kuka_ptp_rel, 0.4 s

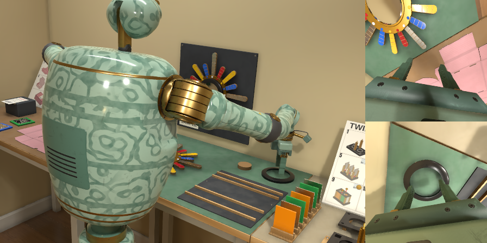R joints 73 23 -59 43 92 -103 -76, 633 -288 35, 1 1 -100, -84 -55 -1, 63. L joints 108 69 -113 119 112 -91 -56, 414 327 128, 0 1 -100, -72 69 0, 67. Torso joints 302. Base. Camera -727 -812 667, 76 56 -31, 60 -80 5

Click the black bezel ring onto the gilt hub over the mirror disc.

R: PTP_REL {A1 -1.04, A2 -1.17, A3 -0.21, A4 -2.16, A5 -1.74, A6 2.87, A7 -1.97}
